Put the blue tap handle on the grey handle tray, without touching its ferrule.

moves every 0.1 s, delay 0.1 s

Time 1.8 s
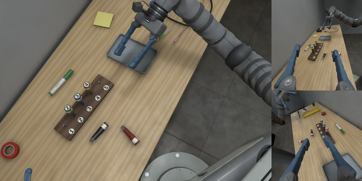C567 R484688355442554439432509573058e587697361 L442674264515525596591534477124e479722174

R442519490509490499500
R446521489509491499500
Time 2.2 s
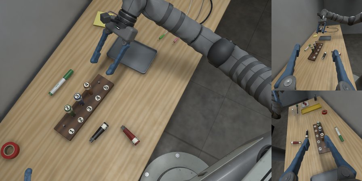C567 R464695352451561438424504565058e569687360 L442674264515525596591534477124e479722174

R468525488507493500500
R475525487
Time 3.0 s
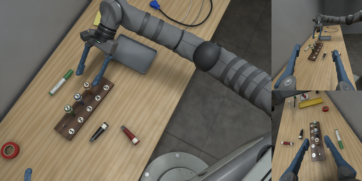C567 R452705347456566439419500558058e555681354 L442674263515525596591534477124e479722174

R499502499
R496508493
R492515486
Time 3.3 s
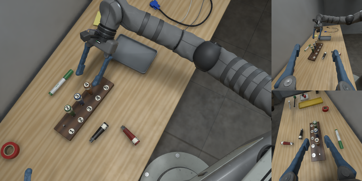C567 R452705347456566439419500558058e555681354 L442674263515525596591534477124e479722174

R488520480
R486522478e490514484
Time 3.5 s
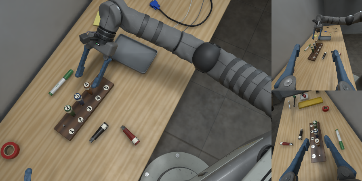C567 R451708345456566439419500558058e554682353 L442674263515525596591534477124e479722174

R486522480e489513483
R487521481
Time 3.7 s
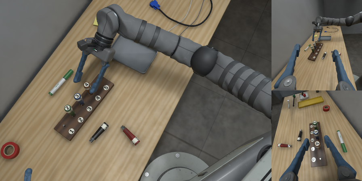C567 R448711341456566439419500558058e553684351 L442674263515525596591534477124e479722174

R489517484
R490515486
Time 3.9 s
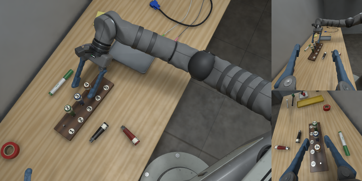C567 R446715338456566439419500558058e551686348 L442674263515525596591534477124e479722174

R492511490
R494509492
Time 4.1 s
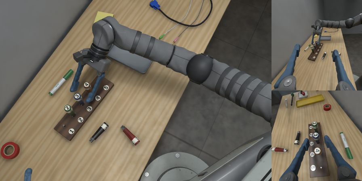C567 R444718336456566439419500558058e550687346 L442674263515525596591534477124e479722174

hold
hold
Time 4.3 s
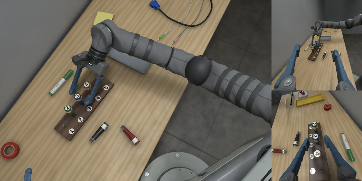C567 R443719334456566439419500558058e549688345 L442674263515525596591534477124e479722174

hold
R500500500500500500462
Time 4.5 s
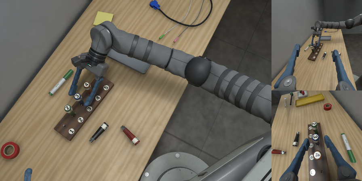C567 R442720334456566439419500558058e549688344 L442674263515525596591534477124e479722174

hold
hold
hold
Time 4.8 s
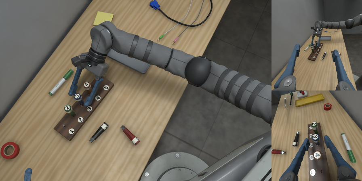C567 R442720334456566439419500558056e549688344 L442674263515525596591534477124e479722174

hold
hold
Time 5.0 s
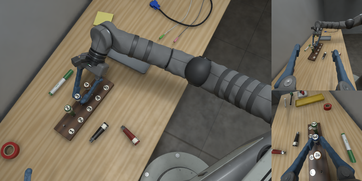C567 R442720334456566439419500558023e549688344 L442674263515525596591534477124e479722174

hold
R500497500500500500497
R500492500
R500485500
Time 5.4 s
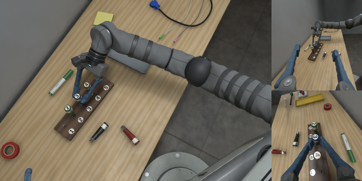C567 R442720333456566439419500558023e548688344 L442674263515525596591534477124e479722174

R500479500
R500474500
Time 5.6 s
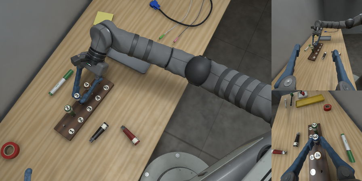C567 R442718333456566439419500558023e549687345 L442674263515525596591534477124e479722174

R500470500
R500469500
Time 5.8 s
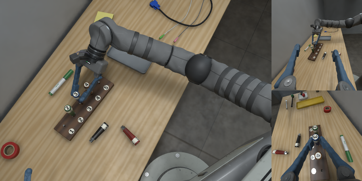C567 R442714334456566439419500558023e548686346 L442674263515525596591534477124e479722174

R500470500
R500478500
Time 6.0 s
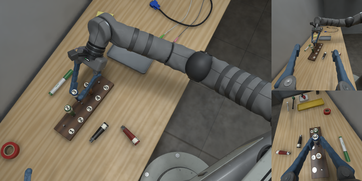C567 R443708333456566439419500558023e548683347 L442674263515525596591534477124e479722174

R500488500
hold
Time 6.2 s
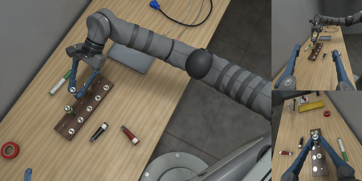C567 R442704334456566439419500558023e548681348 L442674263515525596591534477124e479722174

hold
hold
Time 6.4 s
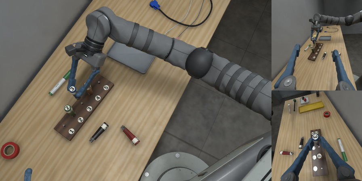C567 R442703334456566439419500558023e548680348 L442674263515525596591534477124e479722174

R503491502
R506482506e502495504
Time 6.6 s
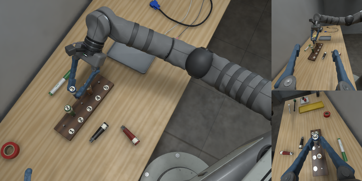C567 R443703334456566439419500558023e548680348 L442674263515525596591534477124e479722174

R511472511500500501500
R515469516502499503500
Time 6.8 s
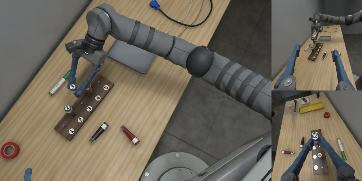C567 R444699335456566439419500558023e548680349 L442674263515525596591534477124e479722174

R521468524508497509500
R527469531515494516500
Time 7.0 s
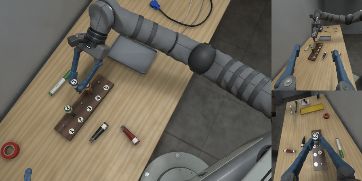C567 R446694338455566440419497558023e550678351 L442674263515525596591534477124e479722174

R534476539523491522500
R540483544529489524500e552512529
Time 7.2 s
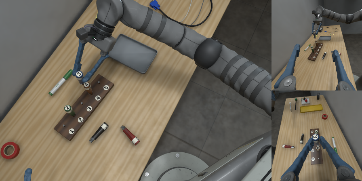C567 R451688343450567445418483554023e555678355 L442674263515525596591534477124e479722174

R543492548533488524500e557514527
R545500549535487522500e559514523
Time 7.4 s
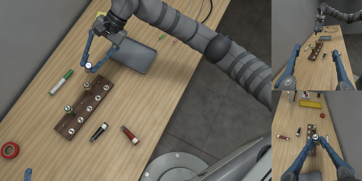C567 R458685351443569454418462544023e564680360 L442674263515525596591534477124e479723174

R545511549537486518500e561513519
R544519549538486515500e561513515
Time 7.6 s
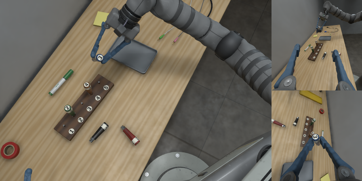C567 R466686359437570465422444527023e574682364 L442674263515525596591534477124e479723174

R541528546539485511500e559512511
R539534543540485508500e556512506
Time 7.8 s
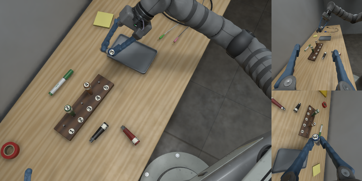C567 R474689368434571476426433506023e585685367 L442674263515525596591534477124e479723174

R534539538541484504500
R530542534541484501500
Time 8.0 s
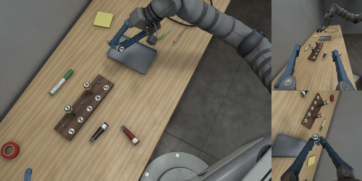C567 R481695375432572488430431483023e595687368 L442674263515525596591534477124e479723174

R525544528540484497500e540500502
R520544523540484494500e535487506
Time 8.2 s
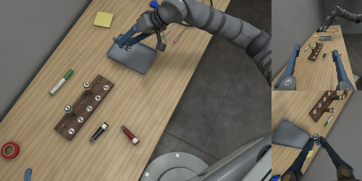C567 R486703381433574499432438460023e603688369 L442674263515525596591534477124e479723174

R516543517539483490500e526473511
R512541514538482487500e516463514
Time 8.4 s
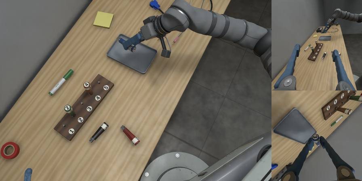C567 R489710385435575511435453440023e609688369 L442674263515525596591534477124e479723174

R509539510534483485500e503458514
R507535508529485485500e494458513
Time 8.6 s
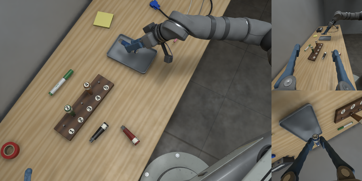C567 R491718387440577522439474425023e613682371 L442674263515525596591534477124e479722174

R505531505520489488500e491468509
R504528503511494493500e493480505
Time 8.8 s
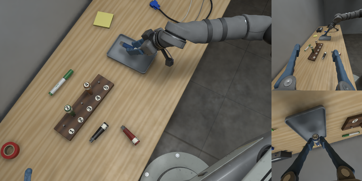C567 R492724388444577530445492417023e612675374 L442674263515525596591534477124e479722174

R502524501e495491502
R501520500e497497501
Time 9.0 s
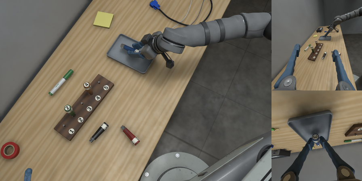C567 R493729388446578533447499415023e611670375 L442674264515525596591534477124e479722174

R500515500
R500511500
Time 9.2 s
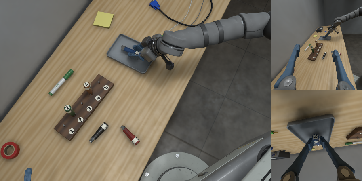C567 R493732388446578533447500415023e610670375 L442674263515525596591534477124e479722174

R500507499
hold
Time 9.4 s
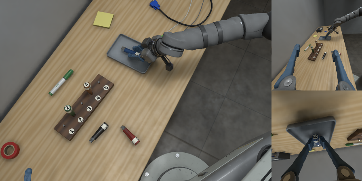C567 R493734389446578533447500415023e610670375 L442674263515525596591534477124e479722174

hold
R500500500
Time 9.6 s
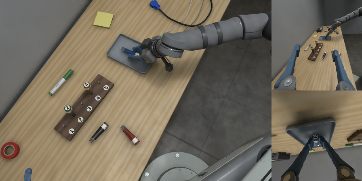C567 R493734388446578533447500415023e610671375 L442674263515525596591534477124e479722174

hold
hold
R500500500500500500529
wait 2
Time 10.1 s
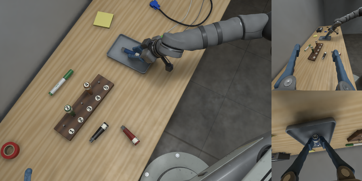C567 R493734388446578533447500415023e610671375 L442674263515525596591534477124e479722174

hold
hold
